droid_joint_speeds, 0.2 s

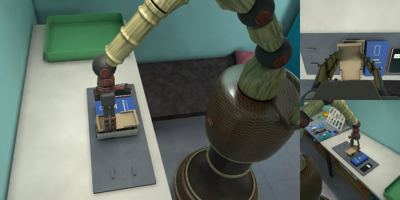R joints 3 37 14 90 2 38 -5, 658 -28 104, -1 2 -100, 1 -100 -2, 82. Torso joints 247. Camera 710 718 1003, -20 -66 -72, -97 22 6

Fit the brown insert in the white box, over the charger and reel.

[0.06, 0.11, 0.04, -0.06, -0.06, -0.11, 0.13, 0.40, 0.000]
